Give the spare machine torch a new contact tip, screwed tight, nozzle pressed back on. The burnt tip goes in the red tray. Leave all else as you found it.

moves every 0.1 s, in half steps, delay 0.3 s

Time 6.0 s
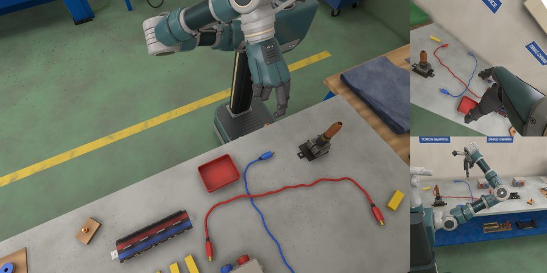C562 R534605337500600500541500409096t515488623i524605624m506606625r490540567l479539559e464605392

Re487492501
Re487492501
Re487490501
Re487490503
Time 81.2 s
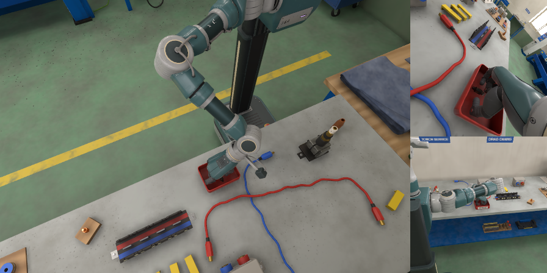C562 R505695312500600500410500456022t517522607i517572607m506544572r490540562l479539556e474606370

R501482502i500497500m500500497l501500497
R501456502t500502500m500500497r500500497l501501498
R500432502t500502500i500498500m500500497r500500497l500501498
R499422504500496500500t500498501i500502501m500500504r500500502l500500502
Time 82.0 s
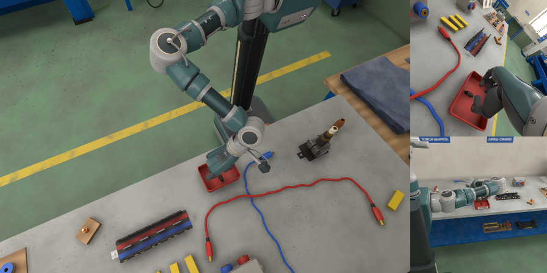C562 R505679312500600500413500451015t517526606i517568607m506544573r491540563l479539557e469603376

R487422501500430502500r499500502
R467432500500428502500l500500501
R451450499500438500500
R447470498500456500500
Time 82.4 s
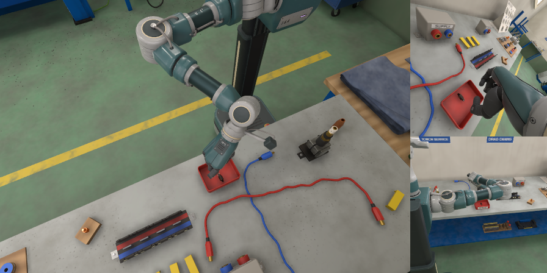C562 R505664312500600500436501423016t517525607i517569608m506544574r491540565l479539559e461602385

R461486499500474500500r500501500
R484494500
hold
R501498502
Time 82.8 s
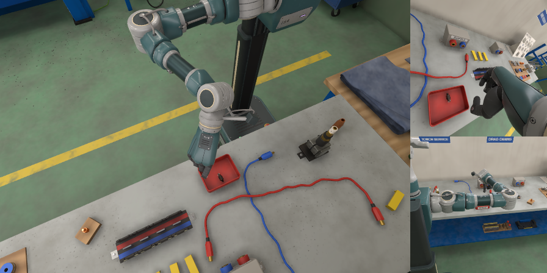C562 R495655311500600500470500405016t517525607i517569608m506544574r490540566l479539559e453607400

hold
hold
hold
R501502504
hold
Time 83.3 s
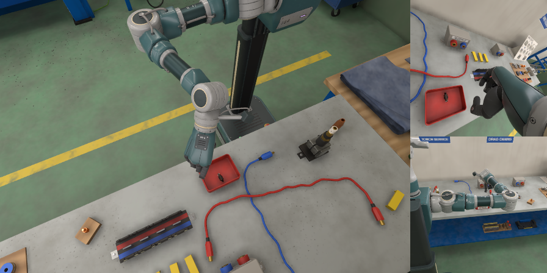C562 R494655311500600500472500404016t517525607i517569608m506544574r490540566l479539559e452607402

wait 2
Rt500500501i499501502
Rt501494508i498508510
Rt502483516i497522517
Rt498471516i499529514
Rt497472509i500524506
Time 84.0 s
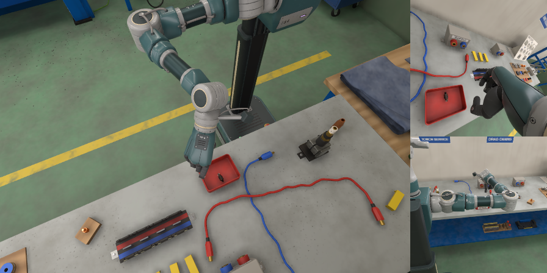C562 R494656311500600500472500404017t517525607i517569608m506544574r490540566l479539559e452608402

Rt499480501
Rt499491498i500506498
R501498502t499495499i500503499
Rt499498499
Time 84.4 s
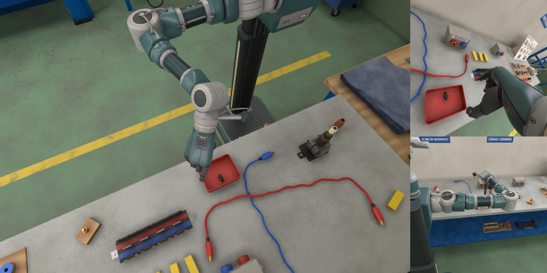C562 R494656311500600500472500404059t516498625i515600625m506544574r490540566l479539559e452608402

hold
hold
B500499500
B500496500
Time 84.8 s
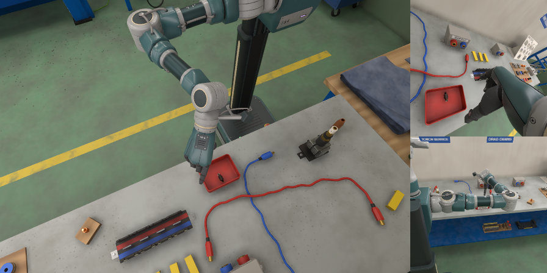C562 R494656311500600500472500404072t515487623i515604624m506544574r490540566l479539559e452608402

B500490500
B500485500
B500480500
B500475500
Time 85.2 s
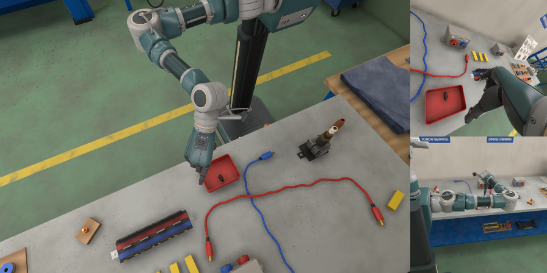C562 R494655311500600500472500404072t515488623i515605624m506544574r490540566l479539559e451608402

B500470500
B500467500
B500463499
B500460499
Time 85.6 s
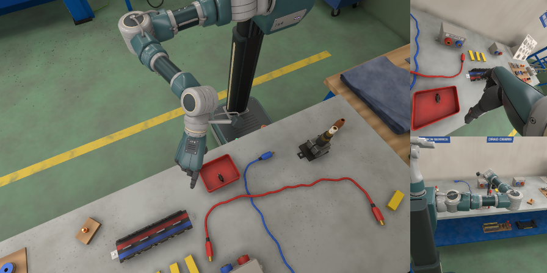C562 R486656308500600500472500404072t515488623i515605624m506544574r490540566l479539559e444608399

B500457500
B500455500
B500452500
B500450500
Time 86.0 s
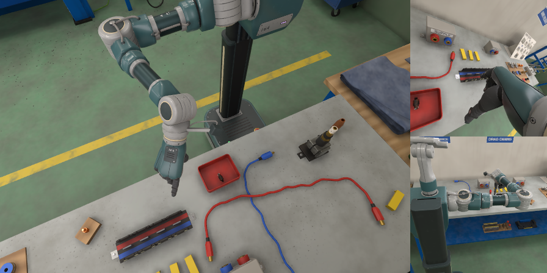C562 R472656302500600500472500404072t515488623i515605624m506544574r490540566l479539559e430608393

B500449500
B500449500
B500450500
B500450500
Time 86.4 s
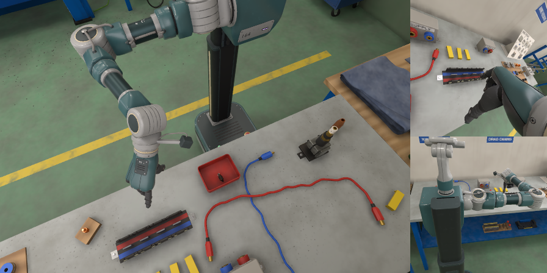C562 R454655293500600500472500404072t515488623i515605624m506544574r490540566l479539559e412608385

B500451499
B500452499
B500455500
B500457500
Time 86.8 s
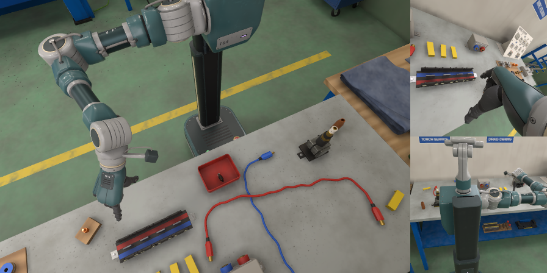C562 R435656285500600500472500404072t515488623i515605624m506544574r490540566l479539559e393608376

B500460500
B500464500
B500468500
B500472500
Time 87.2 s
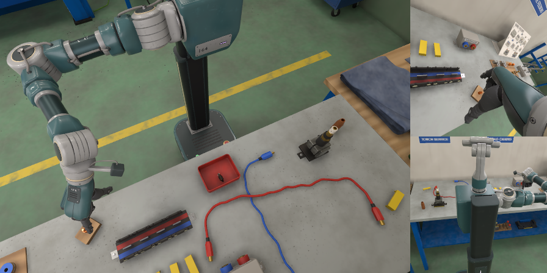C562 R417656277500600500472500404072t515488623i515605624m506544574r490540566l479539559e375608368

B500476500
B500481500
B500486500
B500491500
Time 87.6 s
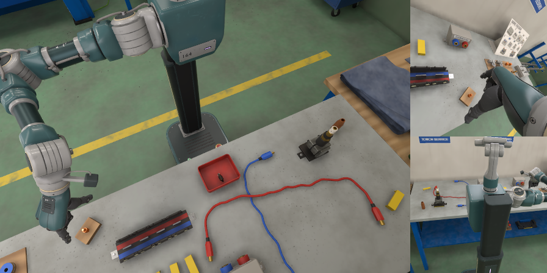C562 R404656271500600500472500404072t515488623i515605624m506544574r490540566l479539559e362608363

hold
hold
hold
R494526499500506500500t500508502i500495502
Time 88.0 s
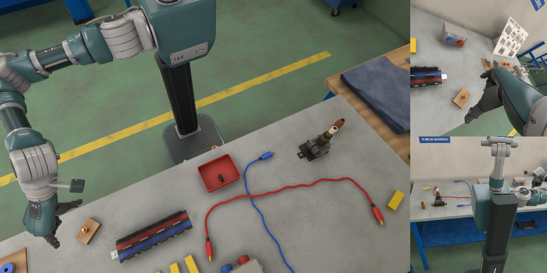C562 R398656269500600500472500404072t515488623i515605624m506544574r490540566l479539559e356608360

R487556495500512500500t500514502i500490502
R483578492500518500500t500514501i500489501
R483582494498522500500i500488500
R485576494498520500500i500490499
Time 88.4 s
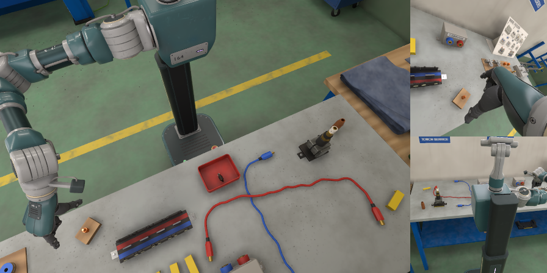C562 R398657269500600500471500404070t515489623i515604624m506544574r490540566l479539559e356607360

R489562495498514500500i500489500
R492536498500508500500t500501498i500488500
R498514501t500507499i500487500
Rt500512500i500493500
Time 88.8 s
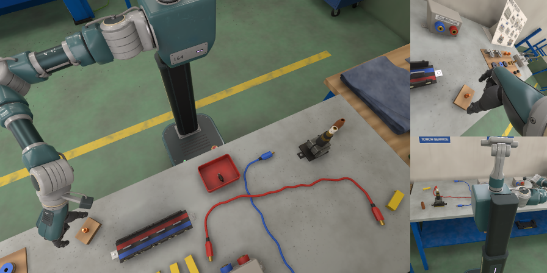C562 R394674267500600500458500409046t515505626i515589625m506544574r490540566l479539559e358607356

Rt500512500i500495500
Rt500511500i500497500
Rt500501500i500496500
Rt501504500i501491499m500500497r500500498l500501498
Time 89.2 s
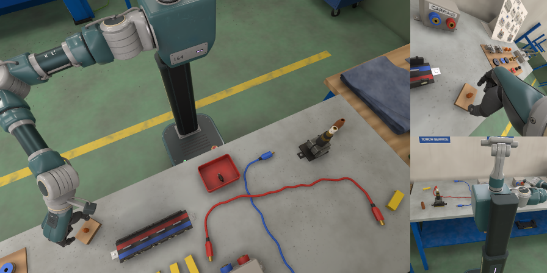C562 R393679266500600500455500411034t515510624i515575625m506544574r490540566l479539559e359606354

Rt500502500i500499500m499500500r500500501l501500500
Ri500499500m500500501r500500501
Rt499502500i499504500r500500501l500500501
hold
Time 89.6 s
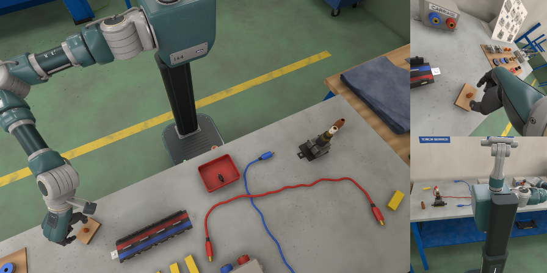C562 R393679266500600500455500411024t515518624i515570625m506544574r490540565l479539559e359606354

Rt500501500
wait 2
R503516503t500505500i500496500
R505532503
R503540503t500505500
R503534503t500504500i500496500
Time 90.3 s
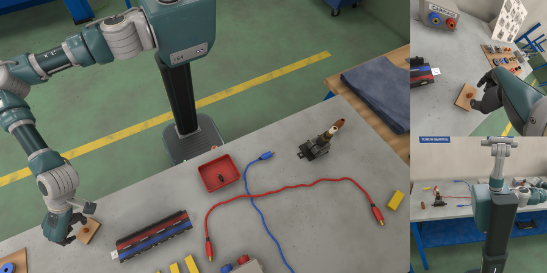C562 R393679266500600500455500411021t515521624i515571625m506544575r490540566l478539559e359606354

R501522504t500504500i500496500
Rt500504500i500496500
Rt500504500i500496500
R501500502t500504500i500496500
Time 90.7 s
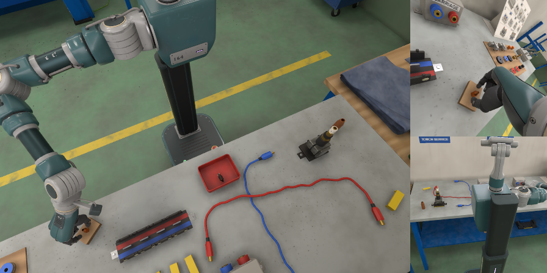C562 R393686266500600501455501411014t515527624i515567625m506544575r490540566l478539559e360607352

Rt500504500i501496500
Rt500505500i501496500
Rt500505500i500496500
Rt500505500i500496500
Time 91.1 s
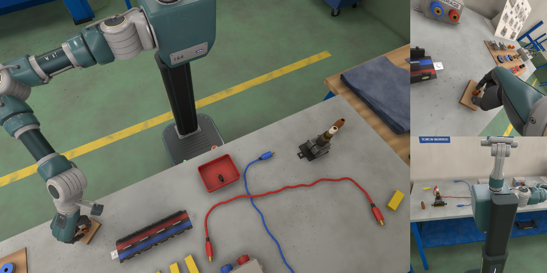C562 R393687266500600500455500411007t515531624i515563625m506544575r490540566l478539559e360607351

Rt500503499i500499499
Rt501507498i501495498m500500498r500500499l501500499
Rt501511496i501491497m500500497r500500497l501500497
Rt501512496i502489497
